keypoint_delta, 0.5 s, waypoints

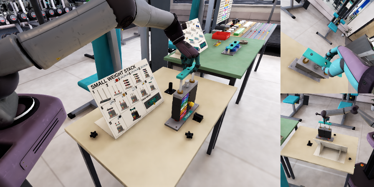R 217 344 709, 1 100 2, 76 1 -64, 26, tips 15 27 124, 24 67 126, 7 67 125, -10 43 56, -22 42 51. Base. Camera 640, -3 56 83, 100 5 0

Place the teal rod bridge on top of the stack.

R499507500510501492491501509t500499500i500501500m500501500r500499501l500500500 B500500500
